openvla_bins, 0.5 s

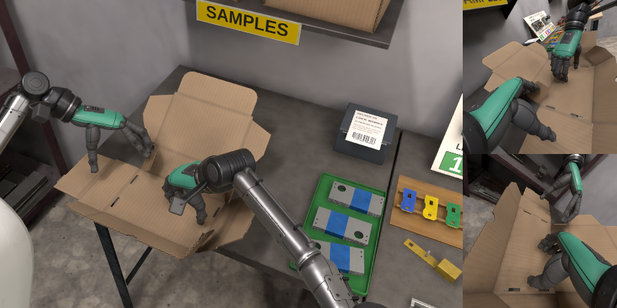R -93 111 841, -3 69 72, -73 -51 46, 65, tips 15 6 124, 21 86 125, 4 85 125, -12 85 122, -28 87 109. L -237 11 880, 22 86 47, -94 31 -13, 96, tips 15 12 123, 21 -101 126, 4 -107 125, -13 -107 122, -28 -104 102. Base. Camera 1549, 3 -70 -71

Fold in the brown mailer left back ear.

128 128 128 128 128 128 173 129 131 128 128 127 128 127 129 128 128 128 128 128 128 128 100 121 95 134 112 97 190 128 114 129 128 140 129 128 140 128 128 140 128 128 136 132 128 128 128
